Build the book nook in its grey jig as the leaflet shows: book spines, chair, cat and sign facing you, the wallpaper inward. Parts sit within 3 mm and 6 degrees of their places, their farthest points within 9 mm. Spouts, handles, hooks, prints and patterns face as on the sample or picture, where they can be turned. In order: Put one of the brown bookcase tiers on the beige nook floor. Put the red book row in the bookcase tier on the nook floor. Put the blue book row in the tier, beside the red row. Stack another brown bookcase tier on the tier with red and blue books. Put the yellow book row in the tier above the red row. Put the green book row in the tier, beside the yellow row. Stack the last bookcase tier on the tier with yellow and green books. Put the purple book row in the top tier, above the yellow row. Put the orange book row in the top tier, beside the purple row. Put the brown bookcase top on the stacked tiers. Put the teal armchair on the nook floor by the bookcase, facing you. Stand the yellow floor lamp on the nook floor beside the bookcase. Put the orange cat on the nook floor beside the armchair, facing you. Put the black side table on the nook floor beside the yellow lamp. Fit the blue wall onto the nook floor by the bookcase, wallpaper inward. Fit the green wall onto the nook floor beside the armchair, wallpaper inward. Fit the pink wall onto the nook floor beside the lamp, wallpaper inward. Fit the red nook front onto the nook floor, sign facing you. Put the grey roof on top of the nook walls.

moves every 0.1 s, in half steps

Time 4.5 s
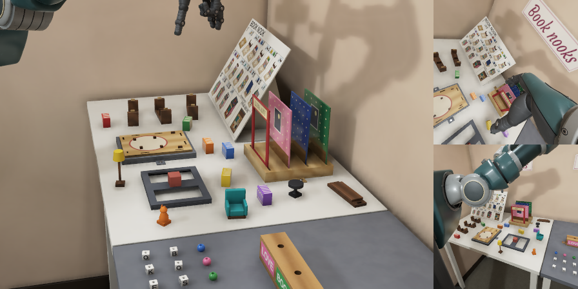C524 R492578595500600500573500568096t515489623i523606624m506606625r490540566l479539560e464512493

Rt501500500
Rt500499500
hold
hold
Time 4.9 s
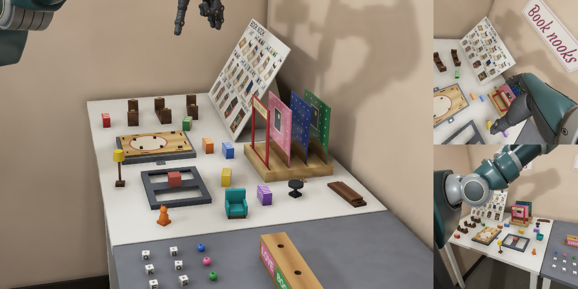C524 R492578595500600500573500568096t515488623i523606624m506606625r490540566l479539560e464512493

hold
R500500490t500501500
R501500488
R501500488
hold
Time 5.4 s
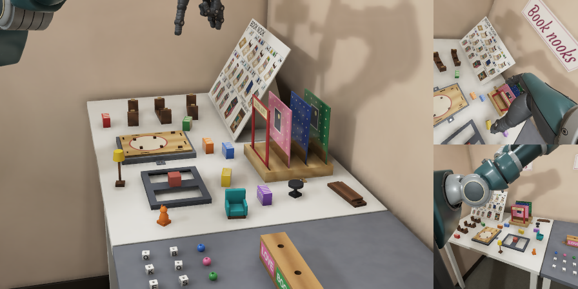C524 R492577594501600500573500568096t515489623i523606624m506606625r490540566l479539560e464513492

hold
hold
hold
R502500492502500500500
R506498491504502501500
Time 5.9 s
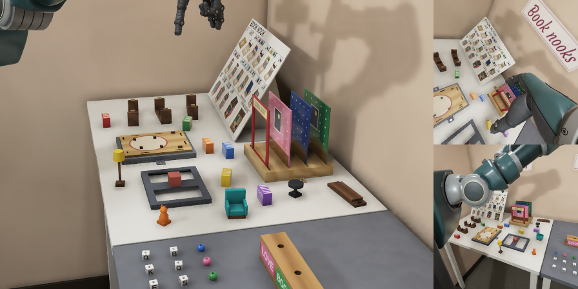C524 R492577594500600500573500568096t515489623i523606624m506606625r490540566l479539560e464513491

R512494490506504499500
R517490489511506498500
R521486486515510499500
R526484483516512500500e509520496
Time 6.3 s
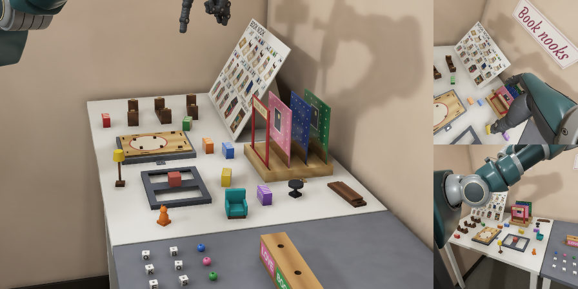C524 R497575593501600509577494564096t515489623i523606624m506606625r490540566l479539560e464518488

R531484482518512500500
R534482483522514501500
R537482481526514502500
R538482478528516502500e510552484
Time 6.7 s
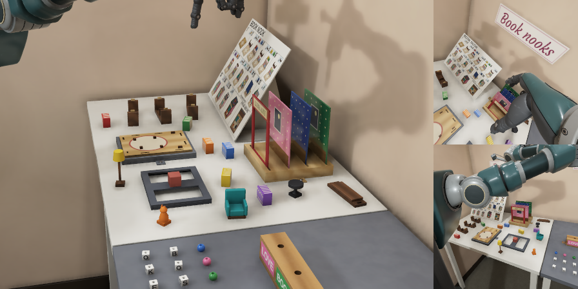C524 R504571591501597526583484554096t515489623i523606624m506606625r490540566l479539560e465530481

R539484474528518502500e512566484
R540486474530518503500e514576493
R542492478534518505500e512576501
R539500482533518509500e508564502
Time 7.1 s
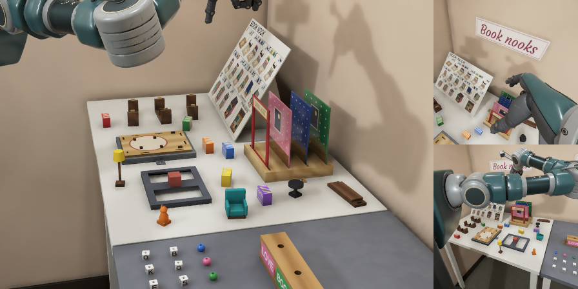C524 R513567590503588548590477538096t515489623i523606624m506606625r490540566l479539560e468556478

R536514485532518513500e505554507
R533530491533518519500e505554515
R530548503529516527500e509552523
R524568522523514534500e519538533
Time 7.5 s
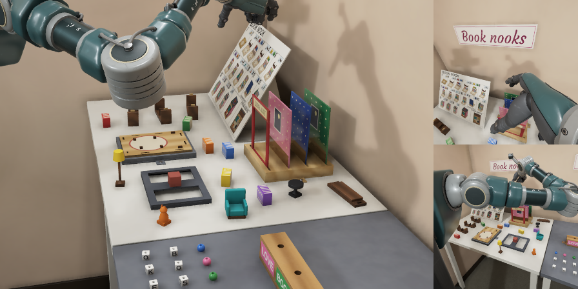C524 R522574593496575566597486521096t515489623i523606624m506606625r490540566l479539560e468574481

R511584552518510541500e535540557
R493590578511504543500e544570589
R471588602505496542500e548590619
R450584618497490540500e547580633
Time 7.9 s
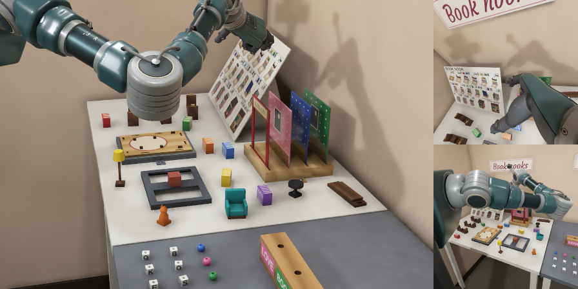C524 R520590609478566571597512519096t515489623i523606624m506606625r490540566l479539560e475584494

R433572629492486535500e544558643
R418556631488482528500e541536650
R408542631483480521500e536514653
R399532625480478516500e530496654
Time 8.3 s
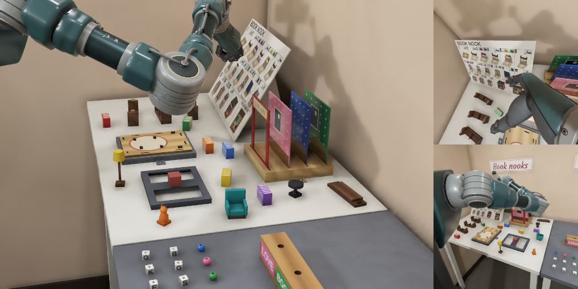C524 R502602638454565561589536528096t515489623i523606624m506606625r490540566l479539560e483591521

R395524616476478507500e523478655
R397516604474480498500e514462652
R403510589473482492500e505450646
R410506574472484486500e495442636
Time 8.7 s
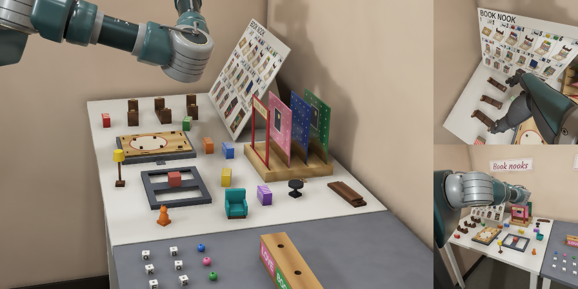C524 R477607663446576537584543534096t515489623i523606624m506605625r490540566l479539560e487584549

R423502561472486479500e486434630
R436498549475488476500e478430620
R449496538475492472500e470432610
R461492528478496471500e464432601
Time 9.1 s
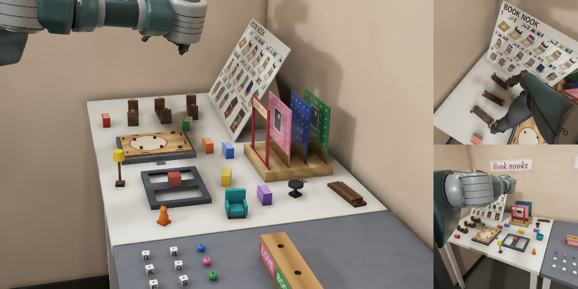C524 R465607673460590516589533533096t515489623i523606624m506605625r490540566l479539560e484569571

R473490523482498469500e460434589
R482486518485500468500e458436579
R489484514486500470500e456446570
R496482509488502473500e456452560
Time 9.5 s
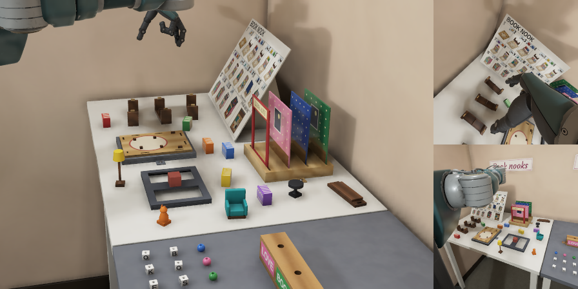C524 R462604678482598505594516530096t515489623i523606624m506605625r490540566l479539560e478554584

R501482506491502474500e457460554
R501484504495502478500e462470545
R502484502496502483500e465478539
R502488500497502487500e468484536
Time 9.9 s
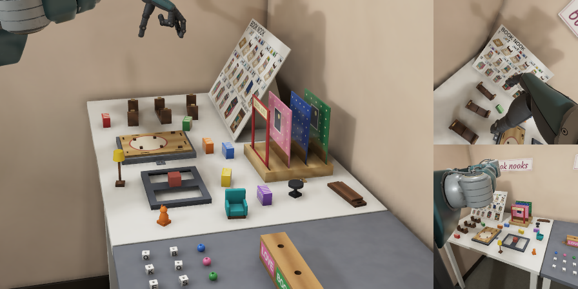C524 R463600679497600501596502528096t515489623i523606624m506605625r490540566l479539560e473545590

R500494498498502491500
R501498496
hold
hold
hold
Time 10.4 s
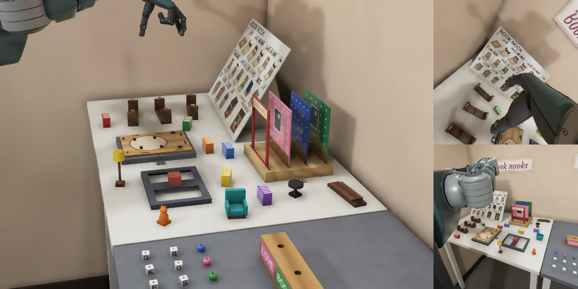C524 R463600679500600500596500527096t515489623i523606624m506605625r490540566l479539560e471543592

hold
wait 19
R499516496t500504501i500497501m500499500
R499536496t500511501i500490501m500493500
R499562496t500516501i500485501m500488500
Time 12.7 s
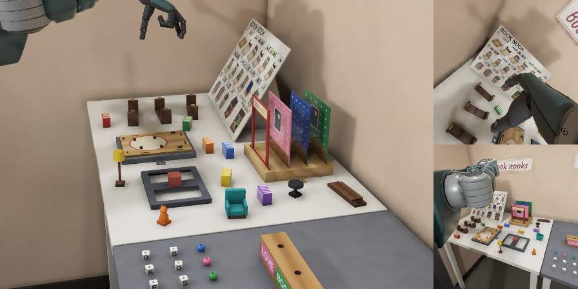C524 R463603679500600500596500527095t515493624i523601625m506604625r490540566l479539560e471545592

R499582496t500514500i501488500m500488500
R499596494t500512500i501489500m500488500e482556527
R499600496t500512500i500489500m500488500
R499602496500498498500t500508500i500488500m500488500
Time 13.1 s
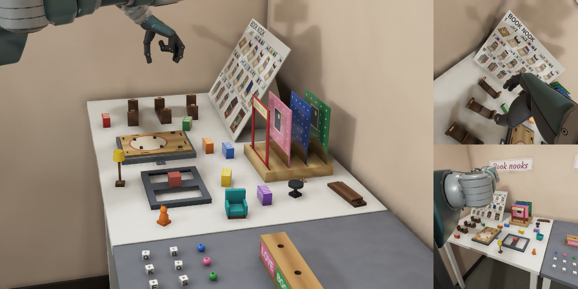C524 R463623680500600500596500527061t515510624i524585626m506587625r490540566l479539560e471555594

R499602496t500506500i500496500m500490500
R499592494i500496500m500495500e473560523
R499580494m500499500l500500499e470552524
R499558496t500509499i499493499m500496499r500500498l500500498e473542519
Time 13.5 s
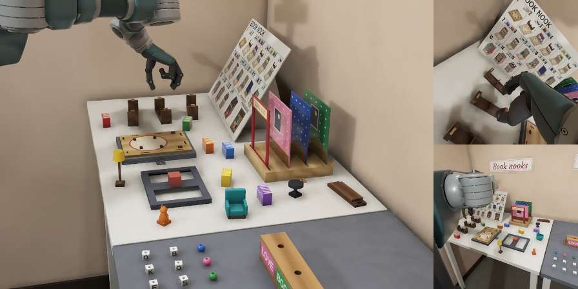C524 R463641679500600500596500528048t515516624i524579626m506579625r490540566l479539560e468567596

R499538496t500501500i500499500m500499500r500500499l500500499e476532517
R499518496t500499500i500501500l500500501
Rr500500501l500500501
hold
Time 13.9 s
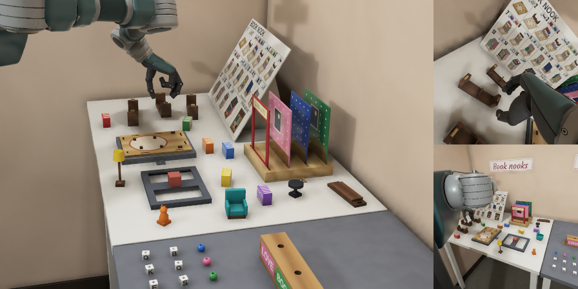C524 R463648680501600500596500527045t515517624i523577625m506577625r490540566l479539560e467570596

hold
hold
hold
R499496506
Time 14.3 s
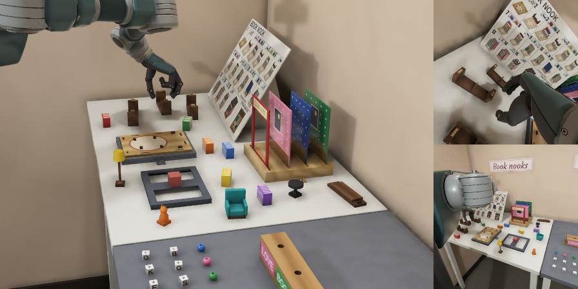C524 R463648680500600500596500527046t515517624i524577625m506577625r490540566l479539560e467570596

R497492522500502500500e463524529
R495490540e449538536
R495492550502504500500e435546545
R496496548e429544546
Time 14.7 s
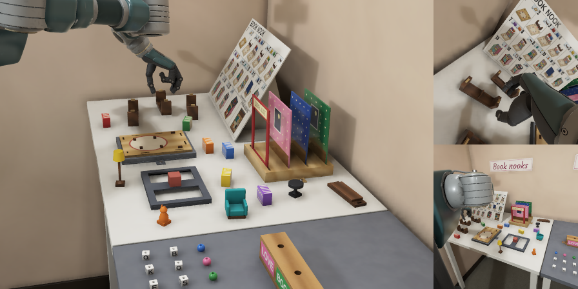C524 R463646687500600500596500526046t515517624i524577625m506577625r490540566l479539560e461574601

R494498538e429538544
R496504520e441530534
R499508506e453524527
R500506498
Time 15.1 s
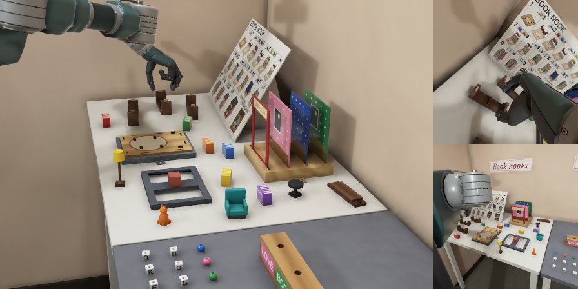C524 R462647695500600500597500525046t515517624i524577625m506577625r490540566l479539560e454580604

R499502494500500500500
hold
hold
hold
R499498494500494500500t500506500i500494500m500494500
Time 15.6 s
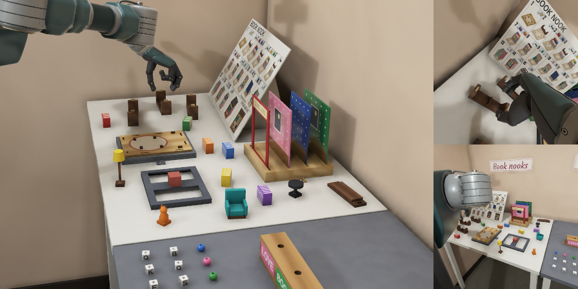C524 R462647695500600500597500525046t515517624i524577625m506577625r490540566l479539560e454580604

R499496494500486500500t500511500i500489500m500489500
R499494494500478500500t500512500i500488500m500488500
R499496496500472500500t500503500i500498500m500498500e495518497
R498496498502466500500t501513496i499493498m500494497r500501498l500500498
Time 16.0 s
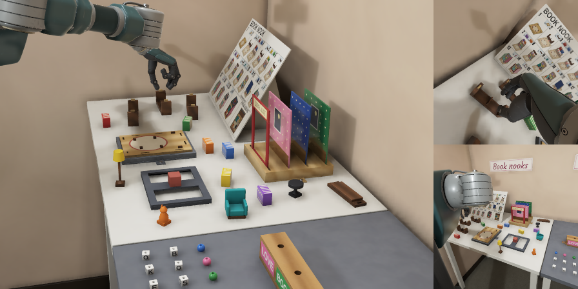C524 R462646695500600500592500539024t515527624i524566626m506567625r490540566l479539560e458581601

R498500498502464500500t500502500i500497500m500497500r500501500l501500500
R500496498500464500500r500500501
R498496498500464500500t500500501i501500500m500500501r500500501l500500501
R498496498502464500500t501516495i499492497m500492497r500500498l500500498
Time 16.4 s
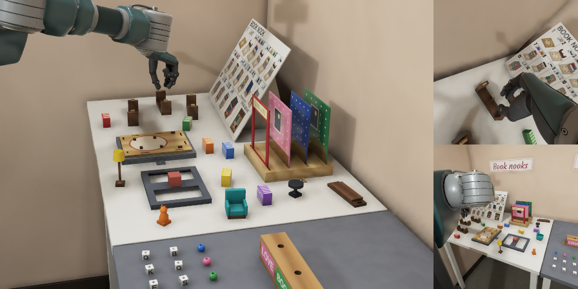C524 R462646696500600500576500565017t515531624i524563625m506564625r490540566l479539559e463581596

R500496498502464500500t500501500i500499500m500498500r499500500l499500500
R500496498500464500500t500507498i499496499m500495498r500500498l500500499
R498498500500464500500t499491503i501505502m500504502r500500501l500500501e497494505
R498500498500464500500
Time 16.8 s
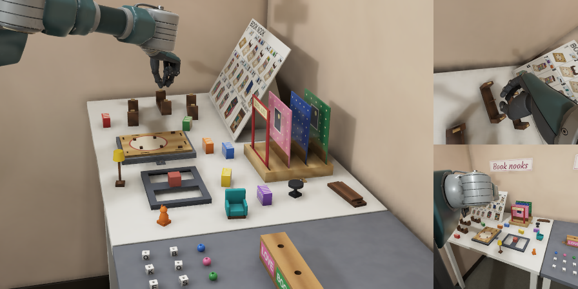C524 R462645697501600500555499583011t515535623i523561625m506561624r490540565l478539559e467580592

R498500498500462502500
R498500498500462502500i500501500
R500502498500464500500
R498502498502464500500
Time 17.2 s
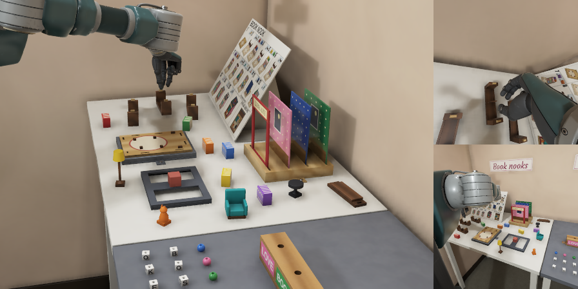C524 R462645697500600500530500595017t515531624i524563625m506563625r490540566l478539559e470580590

R497502497502464500500
R498502498500464500500
R498502498500464500500
R497502495500464500500
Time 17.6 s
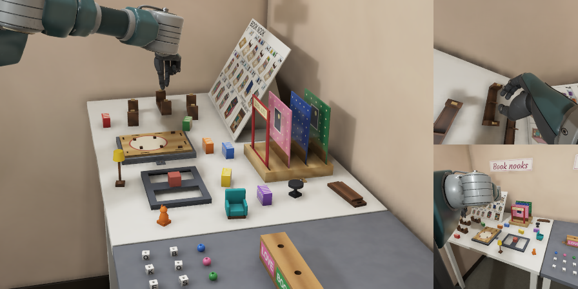C524 R462646698500600500503500600017t515531624i524563625m506563625r490540566l478539559e470581589

R497500495500464500500
R499500496500466500500
R497502495502470500500
R497506495502478500500
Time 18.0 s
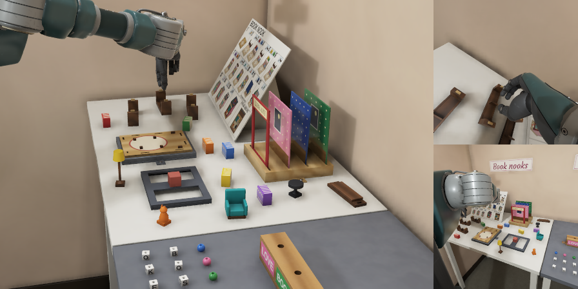C524 R462646698499600500479499598017t515531624i524563625m506563625r490540566l478539559e468583590

R497508493500488500500
R497504493
hold
R499498494500500498500
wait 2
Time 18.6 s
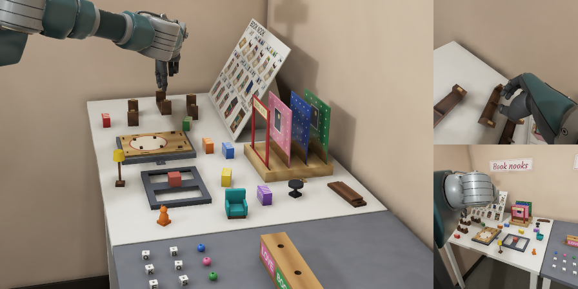C524 R462648698500600500476500597017t515531624i524563625m506563625r490540566l478539559e467584591

hold
hold
hold
R497498495
R497498497
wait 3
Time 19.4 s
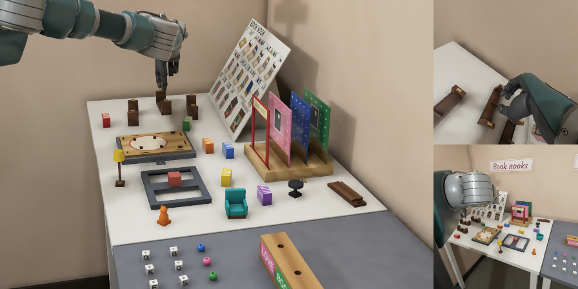C524 R462648699500600500476500597017t515531624i524563625m506563625r490540566l478539559e466584592

R499514496
R498532498
R497544497500498500500
R497546493
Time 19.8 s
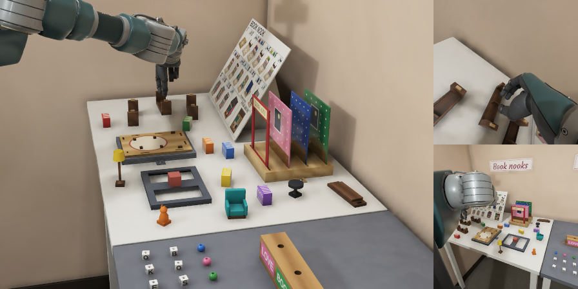C524 R462654700500600500475500597017t515531624i524563625m506563625r490540566l478539559e463588594

R496538491
R496524491
R498510491
hold
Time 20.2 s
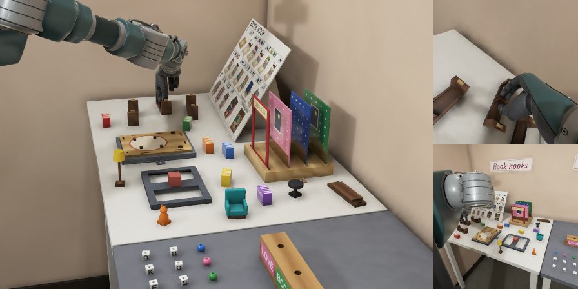C524 R462661700500600500475500597017t515531624i524563625m506563625r490540566l478539559e459591595

hold
Rt500503500i500498500m500497500
Rt500505500i500496500m500495500
Rt500505500i500495500m500495500
Rt500505500i500495500m500494500
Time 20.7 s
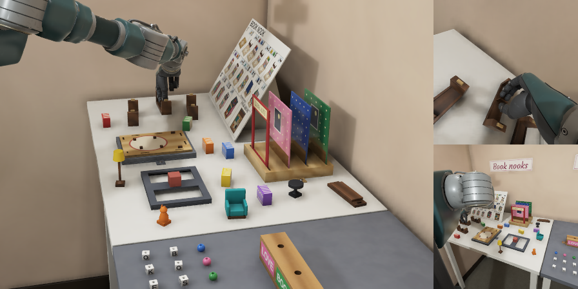C524 R462660700500600500475500597010t515535624i524560625m506559626r490540566l478539559e459591595

Rt500505500i500495500m500494500
Rt500504500i500495500m500494500
Rt500505500i500495500m500495500
Rt500501500i500496500m500498499
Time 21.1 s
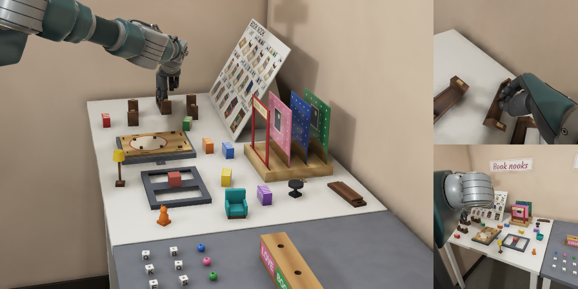C524 R462660700500600500475500597001t515538625i524555626m506554626r490540566l478539559e459591595

R496496489t501505498i499499499m500497498
Rt501510496i499498498m500495497r500500497l501500497
hold
Ri499496499r500500497
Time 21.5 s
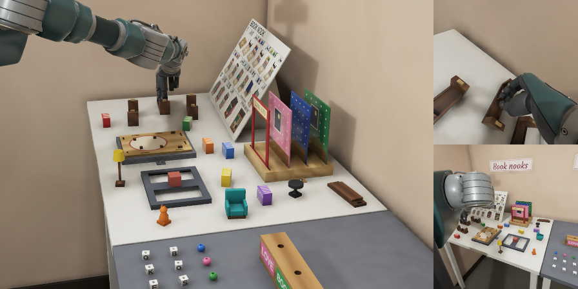C524 R462660700500600500475500597000t515540624i524554625m507553626r490540563l479539557e459591595

Rm499495498r500500497l501501498
Rl501501498
hold
R498494489r500500497l500500498
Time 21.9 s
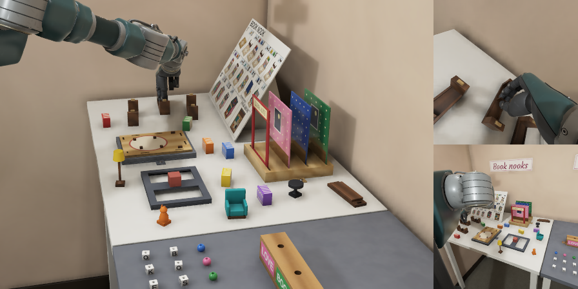C524 R462660700500600500475500597000t515539624i523554626m506553626r490540561l479540555e459591595

R499482485e485488521
R500472480e500482510
R507472457500498500500r500501498l500501498
R513480431
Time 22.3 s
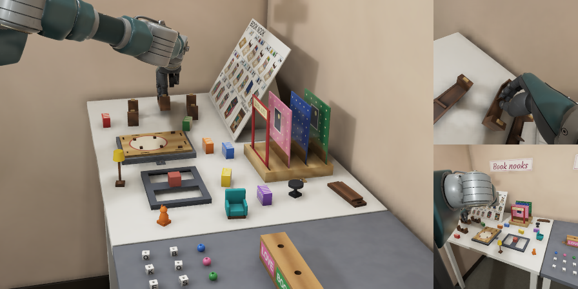C524 R463656694500600500474500597000t515539624i523554626m506553626r490541558l479541552e466588591

R520482408500498500500
R521482394500496500500t500509497r499501499l500501499
R522484390
R522486390500496500500e539490423
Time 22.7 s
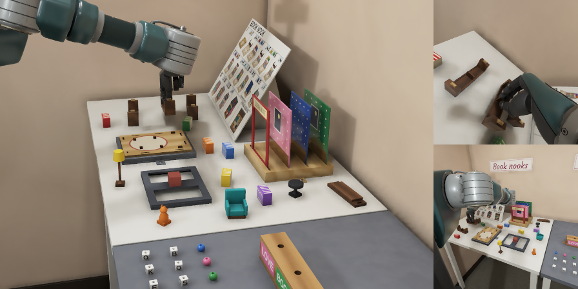C524 R468652673500600500472500596000t515539624i523554626m506553626r490542557l478542551e480587569

R520488390r500501499
R520490390498496502500
R519496387498496502500
R519498387500496500500
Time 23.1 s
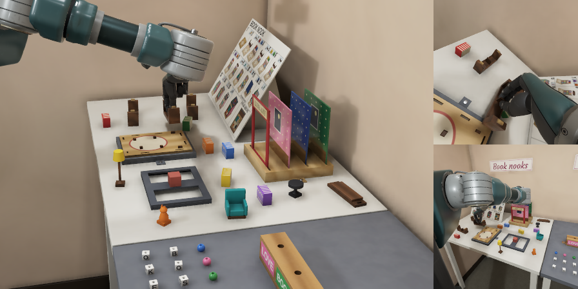C524 R473650649501600500469500595000t515539624i523554626m506553626r490542556l478542551e487584547

R519498387500496500500
R518498391498496502500
R516500401e500484434
R513504413
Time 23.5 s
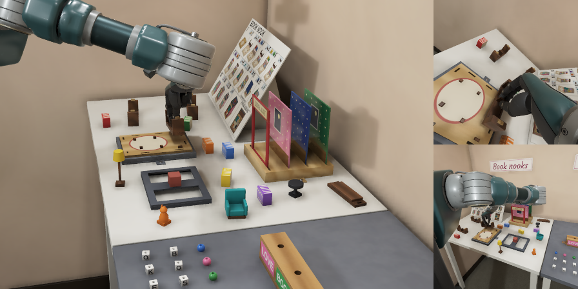C524 R477650627501600500467500595000t515539624i523554626m506553626r490542556l478542551e488581525

R509508441500498500500
R505514466
R503510486
hold
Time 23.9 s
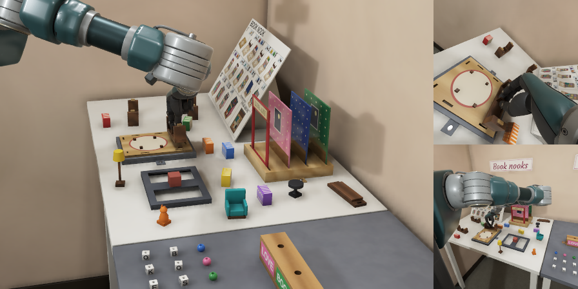C524 R478651621501600500467500594000t515539624i523554626m506553626r490542556l478542551e487580518

hold
hold
hold
hold
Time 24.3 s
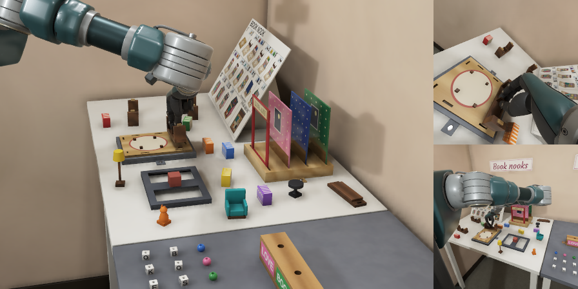C524 R478651621501600500467500594000t515539624i523554626m506553626r490542556l478542551e487580518

hold
R498504498505500503500
R500504498513500505500
R501504496513500505500
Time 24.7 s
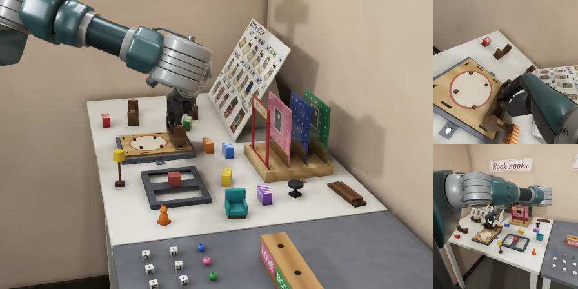C524 R478652622498600505467494594000t515539624i523554626m506553626r490542556l478542551e486580516

R501504496511502505500
R500508498
R500510498
R498510498t499508497r500501500
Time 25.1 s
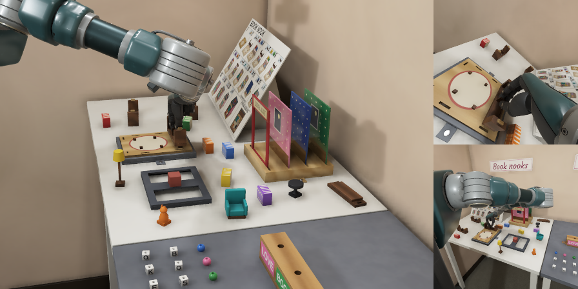C524 R478653622497600509467490594000t515539624i523554626m506553626r490542556l478542551e485582515

R498510498
R498512498
R498512498
R499508496
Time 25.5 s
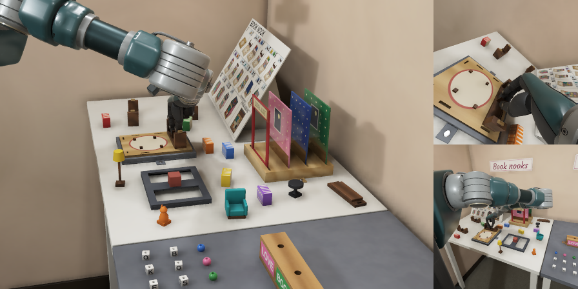C524 R478655622497600509467490594000t514539624i523554625m506552626r490543556l478542551e485583515

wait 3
Rt500504499i500498499m500498499
R498502498t499500500i500499500m500499500
Rt500499500i500501500m500501500
Rt500499500i500502500m500502500
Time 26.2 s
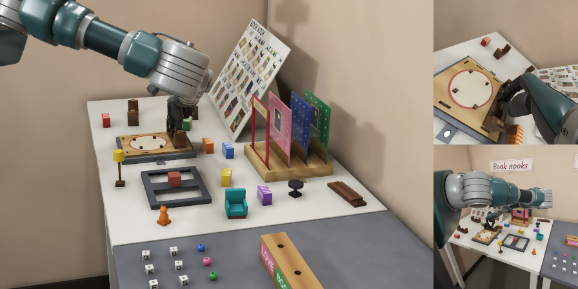C524 R478655622497600509467490594002t514537624i523554626m506553626r490543556l478542551e485583515

Rt500498500i500503500m500503500
Rt500497500i500503500m500503500
Rt500493500i500507500m500508500r500498503l501498502
Rt501495500r500499503l501497503
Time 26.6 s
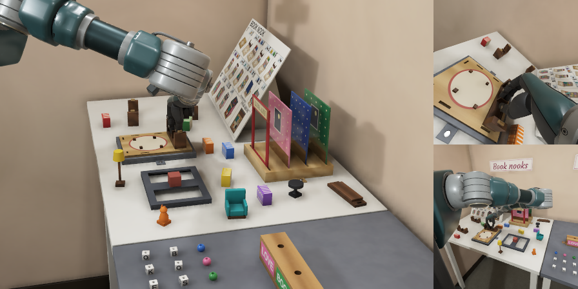C524 R478655622497600509467490594012t514533624i523560625m506559626r490542558l479541552e485583516

Rr500498506l500498506
Rr500500504l500499504
Rr500499503
R500498498m500500499r500500502l501500502
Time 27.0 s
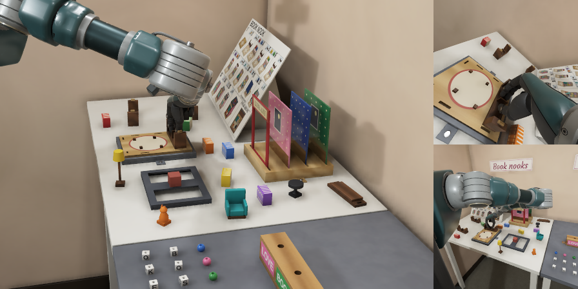C524 R478655622497600509467490594017t515531624i523562625m506562626r490541562l478539557e485583516

R500482498r500500502
R498464498502502500500r500500502
R489452502500508500500r500500502l500500502
R480450508500514500500
